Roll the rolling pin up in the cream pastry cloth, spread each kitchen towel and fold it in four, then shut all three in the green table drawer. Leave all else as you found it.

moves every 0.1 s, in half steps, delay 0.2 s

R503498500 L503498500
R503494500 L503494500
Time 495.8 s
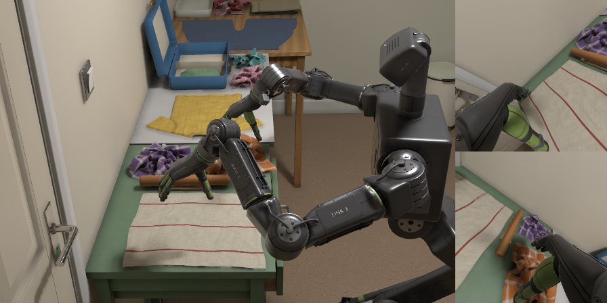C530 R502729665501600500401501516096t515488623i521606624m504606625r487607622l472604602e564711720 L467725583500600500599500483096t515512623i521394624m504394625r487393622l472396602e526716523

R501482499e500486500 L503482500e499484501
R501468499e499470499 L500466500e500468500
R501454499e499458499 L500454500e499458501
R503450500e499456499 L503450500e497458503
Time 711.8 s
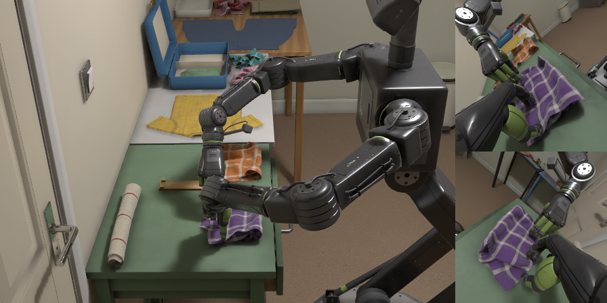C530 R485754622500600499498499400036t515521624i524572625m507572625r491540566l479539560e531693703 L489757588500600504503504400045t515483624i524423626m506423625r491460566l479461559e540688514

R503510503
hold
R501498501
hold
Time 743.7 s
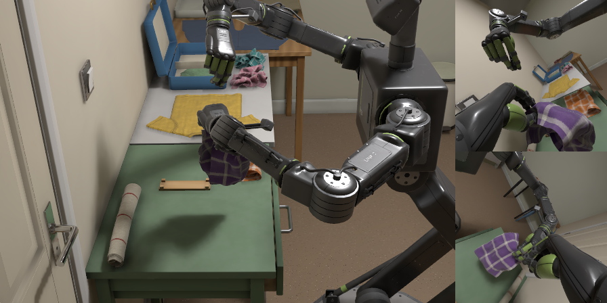C530 R487664621471595491533500405000t515553620i526550625m505541620r490541562l479540556e531650700 L487691604487582555519557420003t514459623i524441625m506442626r490457556l478458551e548676505

R503498503
Rt496493502i501501501 L503498503
hold
Rt496492502
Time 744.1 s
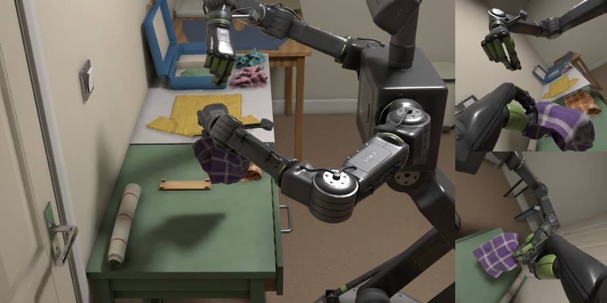C530 R488664621471595491533500405000t515553620i526549625m505541620r490541561l479540555e531650700 L487691604487582555519557420003t514459623i524441625m506442626r490457556l478458551e548676505

hold
hold
Ri501502500
Lt503483493i498509497m500510495r500499500
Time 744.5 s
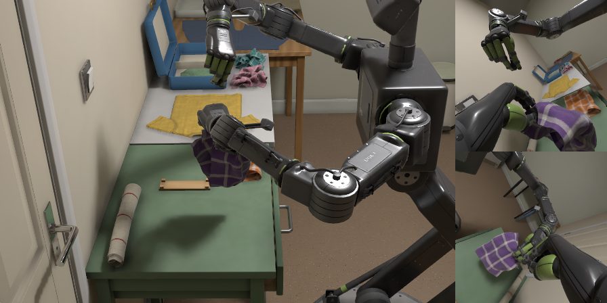C530 R488664621471595491533500405000t515552620i527549625m505541620r490541561l479540555e531650700 L487691604487582555519557420003t514459623i524441625m506442626r490457556l478458551e548676505

Lt502498498i499499499m500499498r500501503l500500501
R504498501t495493501 Lt501519501i500485500m500484499r500502508l501501504
Ri502503500 Lt501529501i501478500m500478500r500502506l501504506
R503498503 Lt500527501m500480500l501502506
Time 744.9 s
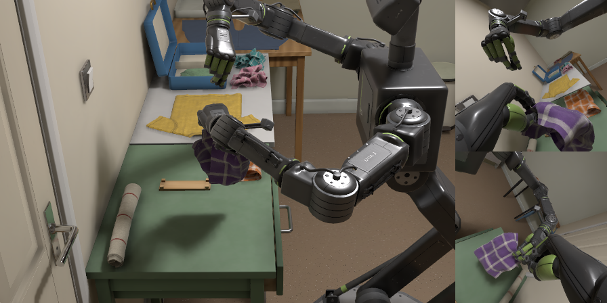C530 R488664621471595491533500405000t515552620i527549625m505540620r490541561l479540555e531650700 L487691604487582555519557420004t514459623i523440625m506441625r490457556l478458551e548676505

Lt500514500i500491500m500490500r500500502
Rt494493502 Lm500497500r500500502l500500502
Lr500500502
Lr500500502l500500501
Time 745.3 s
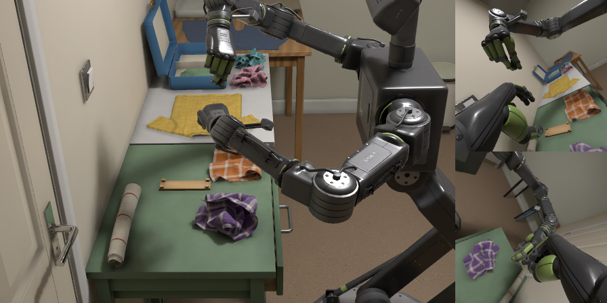C530 R488664621471595491533500405000t515551619i527548625m505540620r490541561l479540555e531650700 L487691604487582555519557420054t515488624i524419625m506418625r490459563l479461558e548676505

Ri502504501
Rm497509506
Rt493493501
Ri502504501
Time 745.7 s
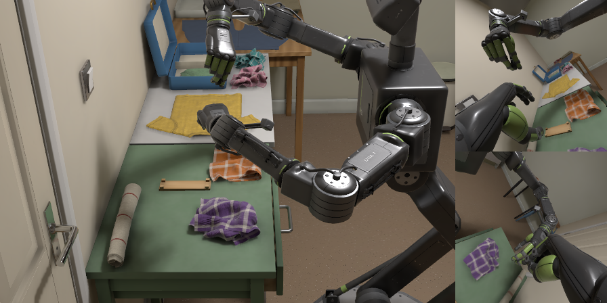C530 R488664621471595491533500405000t515551619i527548625m505540620r490541561l479540555e531650700 L487691604487582555519557420056t515489624i524418625m506418625r490459566l478461559e548676505

hold
Rm497510506
L503496503
hold
L503494497
L503490491
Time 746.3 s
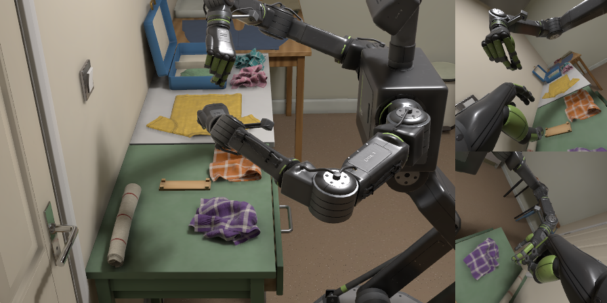C530 R488664621471595491533500405000t515550618i527548625m505539620r490541561l479540555e531650700 L487691604487582555519557420056t515489624i524418625m506418625r490459566l478461560e548676505

L504484484501498501500
L505478477
L506474473501498499500
L505474472501498496500
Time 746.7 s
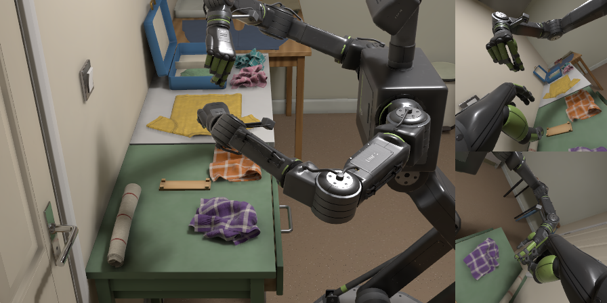C530 R488664621471595491533500405000t515550618i527549625m505539620r490541561l479540555e531650700 L487689601486582555519557420056t515489624i524418625m506418625r490459566l478461560e549676504

L502482472503494491500
L499494475504490487500
L494506475504486482500e514494488
L492516476504482476500e512494490
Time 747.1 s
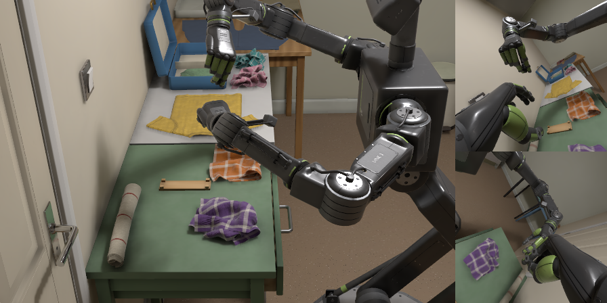C530 R488664621471595491533500405000t515550618i527549625m505539620r490541561l479540555e531650700 L488685595488582556525558422056t515489624i524418625m506418625r490459566l478461560e553675501

L491520478506480473500e512498490
L491524478508478472500
L490524479505478472500
L491526478505478472500
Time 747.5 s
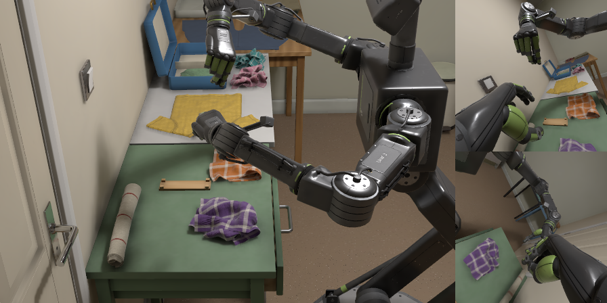C530 R488664621471595491533500405000t515550618i527549625m505539620r490541561l479540555e531650700 L486689589495581559545554429056t515489624i524418625m506418625r490459566l478461560e556674499

Rm496510507 L491524478506478473500
L491526478505480472500
L490526479505480472500
L491524480506478473500
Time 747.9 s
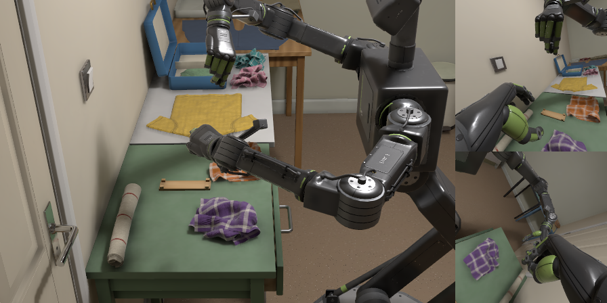C530 R488664621471595491533500405000t515550618i527549625m505539620r490541561l479540555e531650700 L484695584503578562567545441056t515489624i524418625m506418625r490459566l478461560e559675497

Rm497508504 L491524478506478473500
Rt495494502i502503501 L492524476505478472500
L491524478505478472500
L491524478506478473500
